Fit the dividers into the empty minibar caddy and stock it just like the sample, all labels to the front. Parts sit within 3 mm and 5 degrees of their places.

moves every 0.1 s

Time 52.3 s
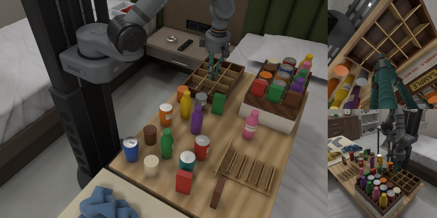C543 R554667484501600501558499582021e517550466

R500475454499519501500
R500482449499521501500
R500486447500522501503
R500490446500523500500
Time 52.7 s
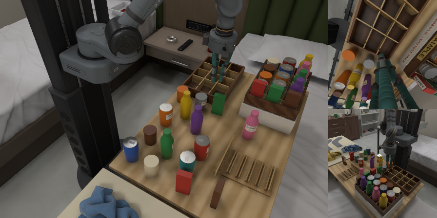C543 R553658463500600501580499560021e511544451

R499493446499523500500
R499497446499523501500
R500499446499523501500
R500502445499523500500
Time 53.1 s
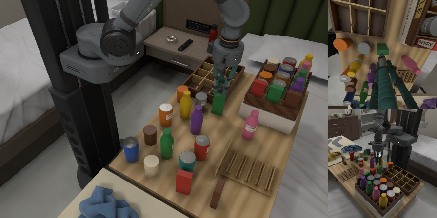C543 R553656439500600500596500529024e509543438

R500505445499523500500
R500508446500523500503
R500511447500523500500
R500513447499523500500
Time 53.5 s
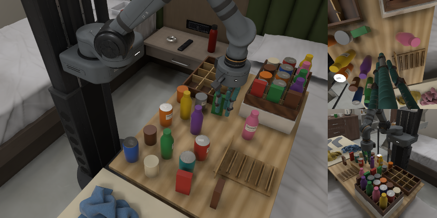C543 R552660415499600501600501494027e509547424

R500515448499522499500
R500516448499522499500
R500516450499521500500
R500516459499517500500
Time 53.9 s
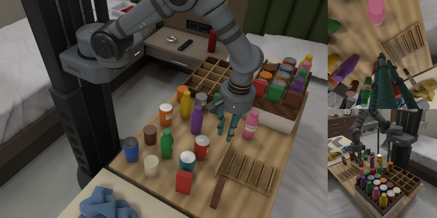C543 R551667392499600501592501461027e511555410

R501514471499513499500
R501508485
hold
R501500501499500500500
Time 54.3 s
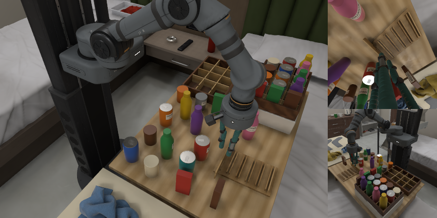C543 R551671384500600500587500451027e512559405

hold
hold
R500510500
R499520500500500499500
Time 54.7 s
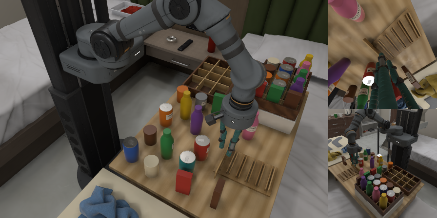C543 R552672384500600500587500451027e513560405

R500525500
R500522499500500500473
R500514500
hold
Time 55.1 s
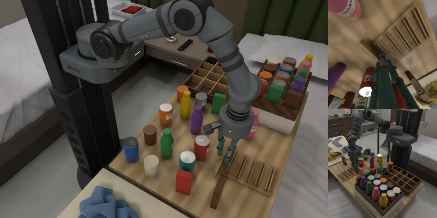C543 R551681384500600500587500450026e515565404

hold
R500500500
hold
hold
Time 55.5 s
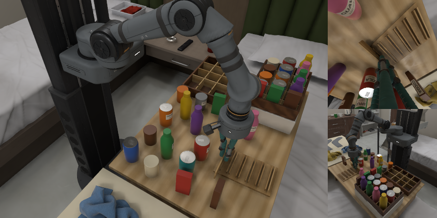C543 R551681384500600500587500450010e515565404

hold
hold
R500488500
R500475502500499500500
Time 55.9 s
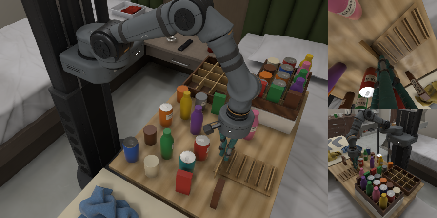C543 R552680384500600500587500450009e515564404

R499465512500494500500
R498463523500489500500
R497467534500484501500e486476523
R496474543500479501500
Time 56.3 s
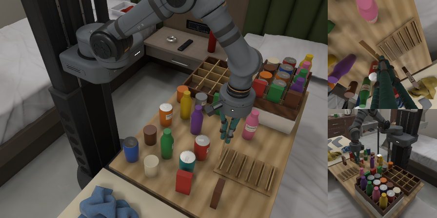C543 R551666391501600499592499461009e509553412

R495479547500477501500
R496483549501477501500
R496485550501476501500
R496486550501475501500
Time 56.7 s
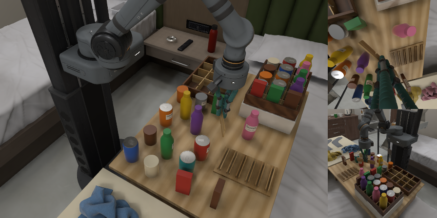C543 R549656414501600499600499499009e505544424

R495487550500476501500
R495489550500476501500
R496491551501475501500
R496493551501475501500
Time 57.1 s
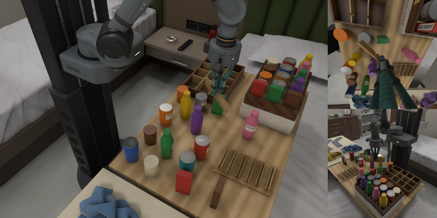C543 R548651437500600499593500536009e502540436

R496497551501475500500
R496501551500475500500
R496508550500475501500
R496515548501476501500
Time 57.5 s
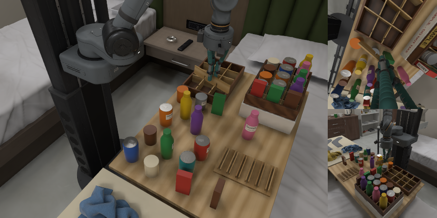C543 R546652459500600499573501568009e503539448

R497525543501479500500
R497532535501483499500
R498532521501490499500
R499527509501496500500
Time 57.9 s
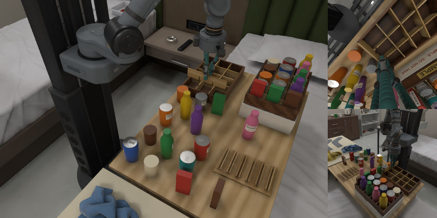C543 R545664474500600499553501585009e510545459

R500516502501499500500
hold
hold
hold
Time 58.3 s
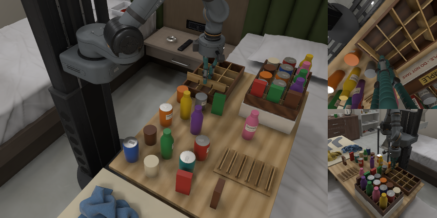C543 R545668475500600500552500585009e512548460

R500507500
R500514501501500500500
R500518501501500499500
R499519500
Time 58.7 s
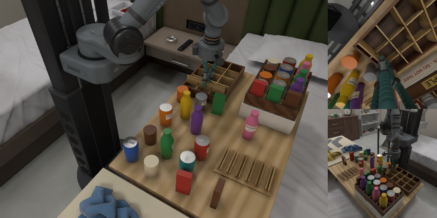C543 R545673475500600500552499585009e515551461

R499520500
R500519500
R500513500
R500505500
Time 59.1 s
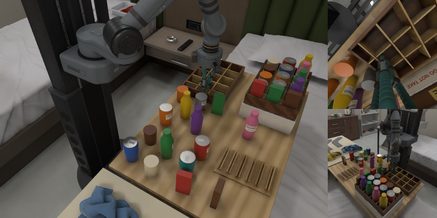C543 R545681475501600500553499585009e518556463

R500501500
R500501500500500500512
hold
hold
